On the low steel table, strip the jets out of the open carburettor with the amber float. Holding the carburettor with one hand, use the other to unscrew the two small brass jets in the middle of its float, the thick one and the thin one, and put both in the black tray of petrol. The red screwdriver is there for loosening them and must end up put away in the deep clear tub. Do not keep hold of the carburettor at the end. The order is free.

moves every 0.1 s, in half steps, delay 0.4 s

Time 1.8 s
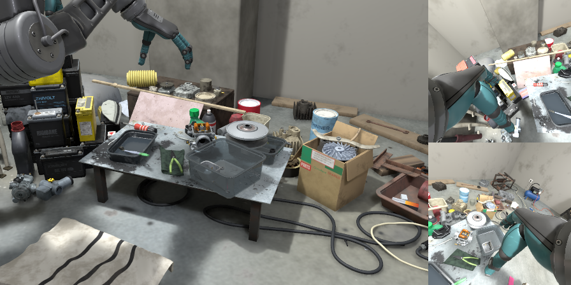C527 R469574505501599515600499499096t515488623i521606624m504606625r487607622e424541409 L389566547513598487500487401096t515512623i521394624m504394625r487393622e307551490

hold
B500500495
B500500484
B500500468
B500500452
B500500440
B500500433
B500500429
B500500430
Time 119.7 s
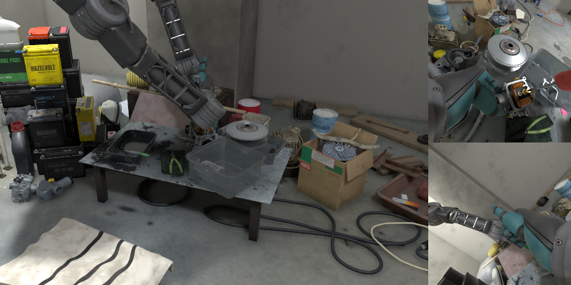C527 R480598546428499570570495572000t568594580i522542566m505543566r488538562e438538477 L492644548475566429412454489019t516479625i516434624m506455562r490457556e445525607

Lt500499500i499497501m500502507r500502506
Li499497501m500502507r500503507
Li499497500m500501507r500501506
R487506494 Lm500500505r500500504
hold
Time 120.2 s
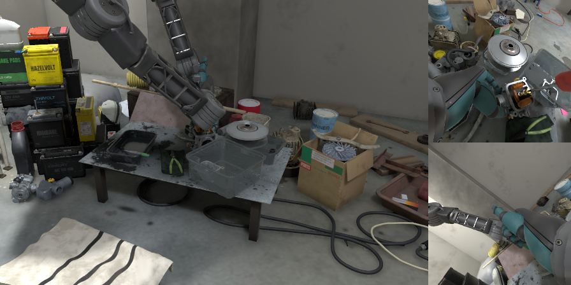C527 R480598545428499570570495572000t568594580i522542566m505543566r488538561e438539476 L493644548475566430412454489024t515482624i516430625m506455564r490458557e445525607

Lr500500502
Lm500500501
hold
hold
L494502499
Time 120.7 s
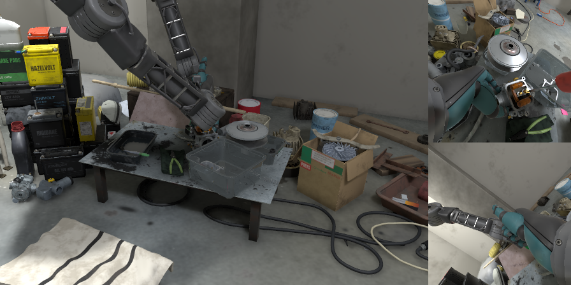C527 R479597545428498569569495572000t567594580i522542566m505543566r488538561e438539476 L492644548475566429412454489024t515481624i515426625m506457573r490459565e445525607

R500498500501500503500
hold
hold
hold
R499494502
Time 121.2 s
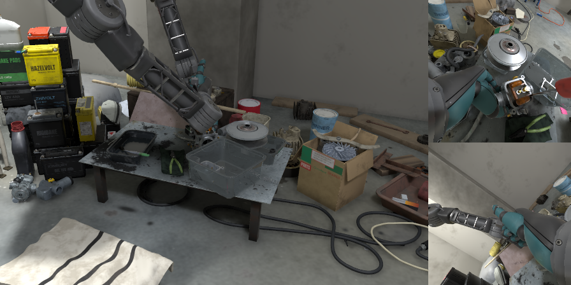C527 R478598545428496570570497572000t567594580i522542566m505543566r488538561e437540475 L491644548475566430412454489024t515481624i515426625m506457574r490460566e445525608

R502486501
R501482498
R501482498
R500488500
hold
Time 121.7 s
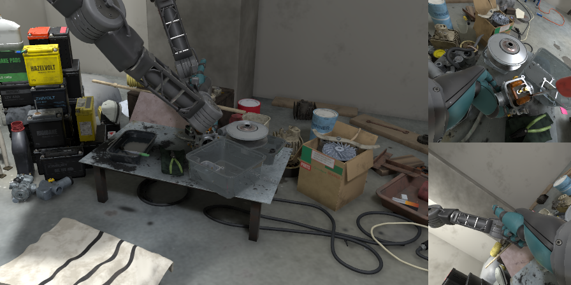C527 R478597545428495570570497572000t567594580i522542566m505543566r488538561e436542470 L491644548475566430412454489024t515481624i515426625m506457574r490460566e445525608

R502500501
hold
hold
hold
hold
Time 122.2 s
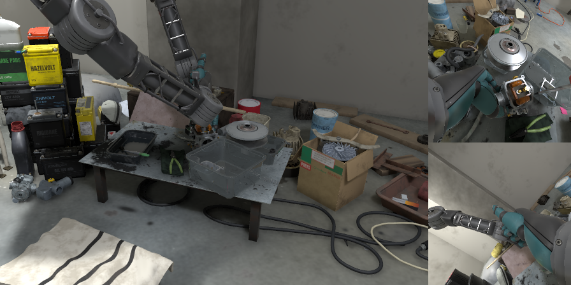C527 R478594545428495570570498572000t567594580i522542566m505543566r488538561e434543465 L491644548475566429412454489024t515481624i515426625m506457574r490460566e445525608

hold
R501500503500502500500
R505500509500514500500
R509500513500528500500
R509502513500536500500
R510500512500536500500e438532472
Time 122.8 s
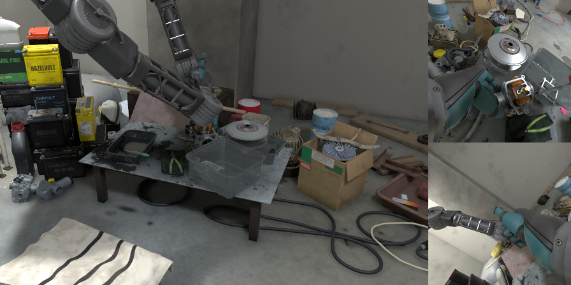C527 R478594545429495570570498571000t567594580i522542566m505543566r488538561e434543465 L492644548475566429412454489024t515481624i515426625m506457574r490460566e445525608

R513500513500536500500e439530483
R515500514501536498500e445526490
R515500514501536498500e448522497
R516500512500536500500e447520503
R514500512500536500500e447520512
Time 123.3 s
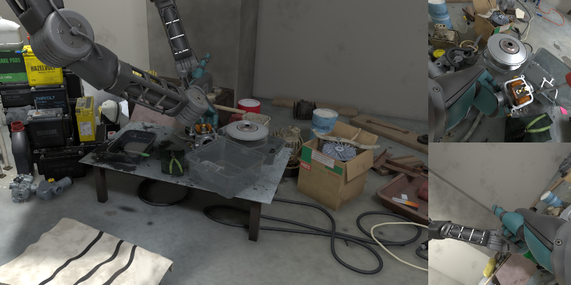C527 R482594549452495588588498548000t567594580i522542566m505543566r488538561e421551457 L491644548475566429412454489024t515481624i515426625m506457574r490460566e445525608

R514500512500536500500e446518520
R514500512500536500500e448516528
R517498511500536500500e451512532
R519498507500536500500e451510540
R519500507500536500500e450508551
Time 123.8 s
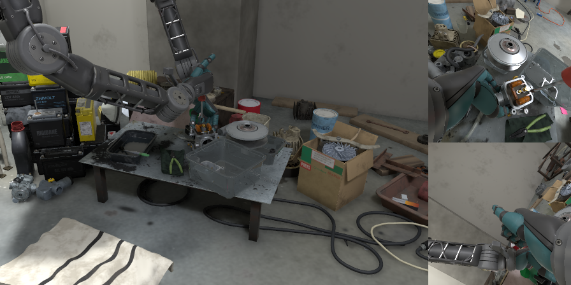C527 R488594552483496598598497517000t567594580i522542566m505543566r488538561e407556459 L491644548475566429412454489024t515481624i515426625m506457574r490460566e445525608

R517500506500536500500e455506556
R517500506500536500500e460500558
R518500504500536500500e464496563
R517502502500534500500e471492564
R511510501500522500500e488494543
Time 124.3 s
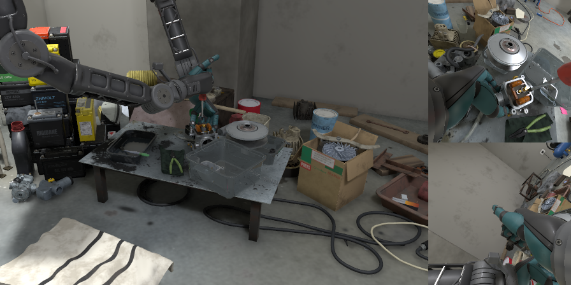C527 R494594554515496599599497485000t567594580i522542566m505543566r488538561e395558470 L491644548475566429412454489024t515481624i515426625m506457574r490460566e445525608

R504518502e505496518
R501514498
hold
L501500498
hold
